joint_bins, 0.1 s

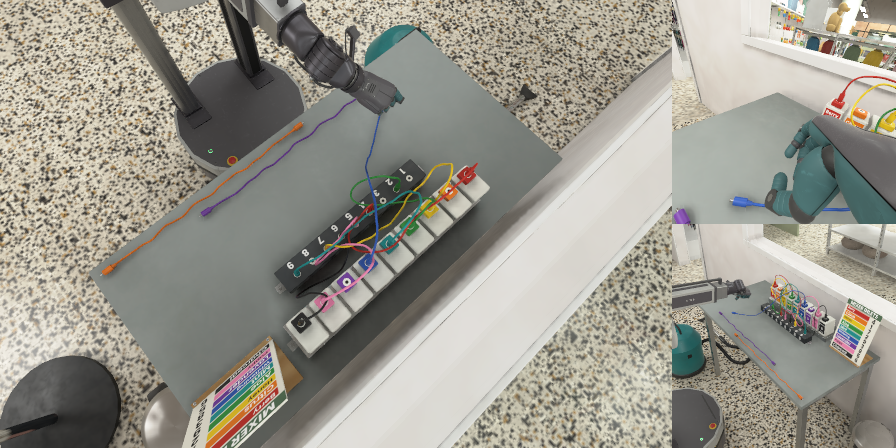R joints -7 81 56 41 -53 -25, 639 205 147, -16 43 -89, 92 39 3, 8, tips 18 29 104, 18 67 105, 6 36 86, -8 31 78, -19 32 71. Torso joints 662. Base. Camera 1008 -258 948, -20 18 -96, 61 79 2

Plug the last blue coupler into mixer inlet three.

128 120 139 135 124 114 22 128 128 128 128 128 128 128 128 128 128 128 128 128 128 128 128 128 128 128
